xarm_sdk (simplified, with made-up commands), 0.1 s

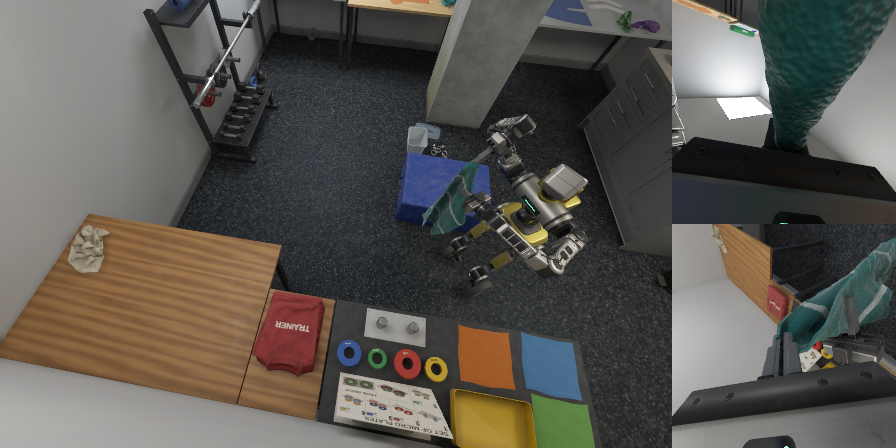R 497 -153 1463, 77 7 -64, -64 1 -77, 3. L 496 -146 1303, 15 -99 -3, 99 15 0, 6. Base. Camera 1333 374 2361, -19 -45 -87, -93 36 2
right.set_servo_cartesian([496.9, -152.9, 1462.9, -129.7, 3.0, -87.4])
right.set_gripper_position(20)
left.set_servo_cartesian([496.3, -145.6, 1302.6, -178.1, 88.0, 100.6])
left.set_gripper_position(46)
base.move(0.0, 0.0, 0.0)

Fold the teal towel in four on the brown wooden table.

right.set_servo_cartesian([496.6, -152.5, 1463.2, -129.7, 3.1, -87.6])
right.set_gripper_position(6)
left.set_servo_cartesian([496.1, -145.2, 1302.6, -179.1, 88.1, 99.5])
left.set_gripper_position(37)
base.move(0.0, 0.0, -6.9)
